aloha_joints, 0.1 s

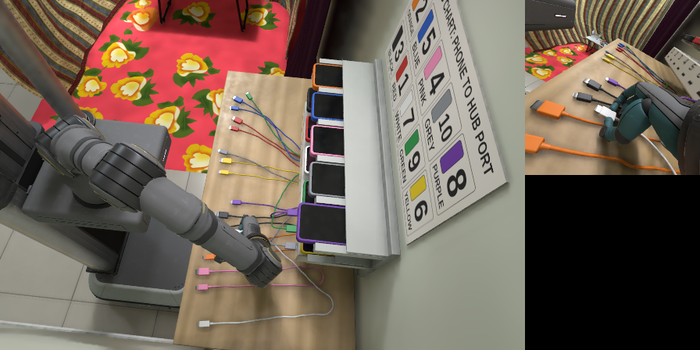R joints 33 52 12 88 22 72 -115, 407 -67 0, -33 6 -94, 9 100 3, 7, tips 14 24 90, 15 49 93, 6 37 57. Torso joints 527. Base. Camera 459 -325 832, -1 46 -89, 99 10 4
[0.580, 0.913, 0.211, 1.541, 0.389, 1.252, -1.999, 0.08, 0.014, 0.024, 0.090, 0.015, 0.049, 0.093, 0.006, 0.037, 0.057, 0.527, 0.000, 0.000, 0.000]

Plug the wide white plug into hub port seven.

[0.581, 0.923, 0.212, 1.545, 0.391, 1.247, -2.004, 0.07, 0.015, 0.024, 0.090, 0.015, 0.051, 0.092, 0.006, 0.037, 0.061, 0.527, 0.000, 0.000, 0.000]
